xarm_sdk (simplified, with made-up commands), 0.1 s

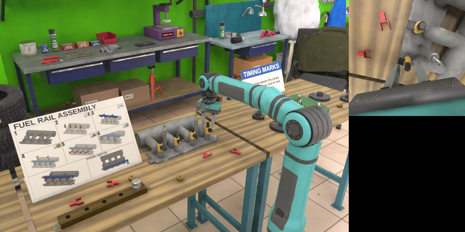R 574 -87 99, 0 1 -100, 91 42 0, 38. Base. Camera -399 882 816, 71 -55 -44, -62 -78 -2
arm.set_servo_cartesian([573.9, -86.9, 99.2, 179.9, -0.4, 114.8])
arm.set_gripper_position(292)
base.move(0.0, 0.0, 0.0)

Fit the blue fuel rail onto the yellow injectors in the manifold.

arm.set_servo_cartesian([573.6, -87.1, 105.2, 180.0, -0.1, 115.8])
base.move(0.1, 0.2, 0.0)
